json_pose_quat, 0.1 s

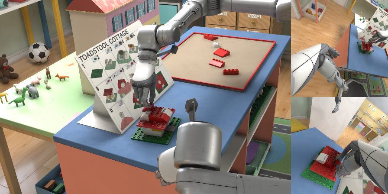R 670 -137 86, -4 7 -100, 44 90 4, 8, tips 17 34 122, 19 68 124, 7 48 68, -11 47 61. L 603 298 176, -53 -63 -57, -83 25 50, 104, tips 9 10 133, 25 -112 135, 6 -113 135, -11 -113 131. Base. Camera 719 974 716, -3 -88 -48, -100 7 -7
{"right": {"position": [0.670, -0.137, 0.086], "rotation": [0.029, -0.226, -0.973, -0.027], "gripper": 0.008, "thumb": [0.017, 0.034, 0.122], "index": [0.019, 0.068, 0.124], "middle": [0.007, 0.048, 0.068], "ring": [-0.011, 0.047, 0.061]}, "left": {"position": [0.603, 0.298, 0.176], "rotation": [0.461, 0.611, -0.642, 0.048], "gripper": 0.104, "thumb": [0.009, 0.010, 0.133], "index": [0.025, -0.112, 0.135], "middle": [0.006, -0.113, 0.135], "ring": [-0.011, -0.113, 0.131]}, "base": [0.000, 0.000, 0.000]}

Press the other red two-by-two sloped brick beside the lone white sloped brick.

{"right": {"position": [0.670, -0.134, 0.083], "rotation": [0.028, -0.226, -0.973, -0.028], "gripper": 0.000, "thumb": [0.018, 0.042, 0.120], "index": [0.020, 0.059, 0.120], "ring": [-0.011, 0.047, 0.060]}, "left": {"position": [0.603, 0.299, 0.176]}}
